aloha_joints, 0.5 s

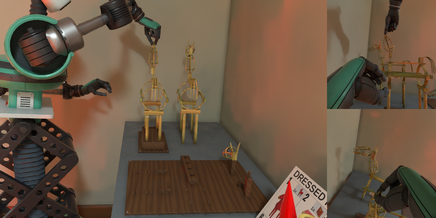R joints 121 -11 -89 59 68 -87 98, 565 175 474, 21 22 -95, 91 -40 11, 0, tips 15 37 124, 16 54 126, 7 45 63, -10 42 57, -21 39 53. L joints -45 15 24 128 144 -40 -78, 337 238 221, 60 -73 -33, -65 -20 -74, 13, tips 15 -33 124, 21 -61 125, 4 -61 125, -12 -62 122, -28 -63 109. Torso joints 254. Base. Camera 42 -1172 524, 39 88 -26, 92 -39 4
[-0.779, 0.264, 0.413, 2.240, 2.510, -0.702, -1.368, 0.14, 0.015, -0.033, 0.124, 0.021, -0.061, 0.125, 0.004, -0.061, 0.125, -0.012, -0.062, 0.122, -0.028, -0.063, 0.109, 2.111, -0.188, -1.551, 1.033, 1.188, -1.525, 1.707, 0.00, 0.015, 0.037, 0.124, 0.016, 0.054, 0.126, 0.007, 0.045, 0.063, -0.010, 0.042, 0.057, -0.021, 0.039, 0.053, 0.254, 0.000, 0.000, 0.000]

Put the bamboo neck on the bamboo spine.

[-0.779, 0.264, 0.413, 2.241, 2.510, -0.702, -1.368, 0.14, 0.015, -0.032, 0.124, 0.021, -0.061, 0.125, 0.004, -0.061, 0.124, -0.012, -0.061, 0.122, -0.028, -0.063, 0.109, 2.077, -0.175, -1.574, 1.082, 1.158, -1.510, 1.738, 0.00, 0.016, 0.048, 0.121, 0.018, 0.042, 0.122, 0.007, 0.045, 0.063, -0.010, 0.042, 0.057, -0.021, 0.040, 0.052, 0.254, 0.000, 0.000, 0.000]
